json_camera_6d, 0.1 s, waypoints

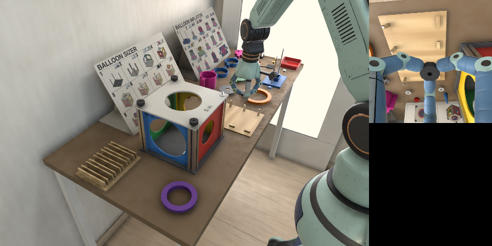R 226 -101 1030, 0 79 61, -91 26 -33, 22, tips 0 -19 132, 16 9 131, -17 9 132. Base. Camera 690, 0 -80 -60
{"arm": {"position": [0.226, -0.101, 1.030], "rotation": [0.417, 0.556, -0.719, -0.909, 0.256, -0.330], "gripper": 0.022, "thumb": [0.000, -0.019, 0.132], "index": [0.016, 0.009, 0.131], "middle": [-0.017, 0.009, 0.132]}, "base": [0.000, 0.000, 0.000]}

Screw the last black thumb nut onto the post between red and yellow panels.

{"arm": {"position": [0.191, -0.126, 0.985], "rotation": [0.905, 0.257, -0.340, -0.426, 0.551, -0.718], "gripper": 0.008, "thumb": [0.000, -0.015, 0.130], "index": [0.009, 0.006, 0.127], "middle": [-0.009, 0.005, 0.128]}, "base": [0.000, 0.000, 0.000]}
